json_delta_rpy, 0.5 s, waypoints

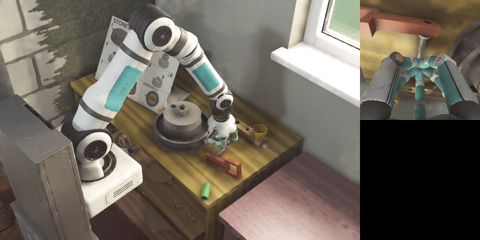R 563 -84 50, 17 4 -98, 65 75 14, 8, tips 0 -13 144, 10 -4 143, 7 9 142, -6 9 142, -10 -4 142. Base. Camera -381 -832 1199, 53 54 -66, 72 -70 0

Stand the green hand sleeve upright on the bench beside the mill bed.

{"arm": {"position": {"x": -11.9, "y": -3.1, "z": 11.3}, "rotation": {"roll": 0.2, "pitch": -1.0, "yaw": 0.0}, "grip": 0.13, "thumb": {"thumb_x": 0.0, "thumb_y": -4.5, "thumb_z": 3.0}, "index": {"index_x": 6.5, "index_y": -2.0, "index_z": 4.2}, "middle": {"middle_x": 4.1, "middle_y": 5.1, "middle_z": 4.1}, "ring": {"ring_x": -4.1, "ring_y": 6.1, "ring_z": 4.0}, "little": {"little_x": -7.1, "little_y": -2.1, "little_z": 4.1}}}
